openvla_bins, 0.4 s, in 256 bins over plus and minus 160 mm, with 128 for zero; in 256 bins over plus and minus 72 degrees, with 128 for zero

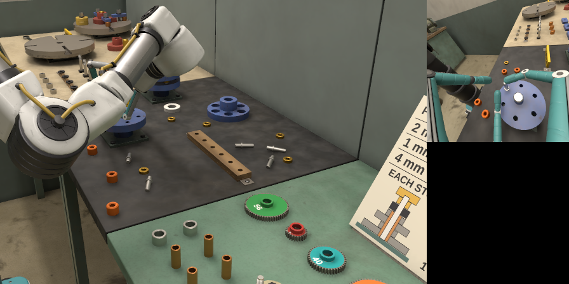R -280 -115 1153, -74 24 63, 67 42 62, 28, tips 0 -20 167, 18 10 167, -18 10 167. Base. Camera 524, 1 -90 -44

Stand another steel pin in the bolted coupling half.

136 142 120 159 114 81 42 128 128 128 128 128 128 128 128 128 128 128 128
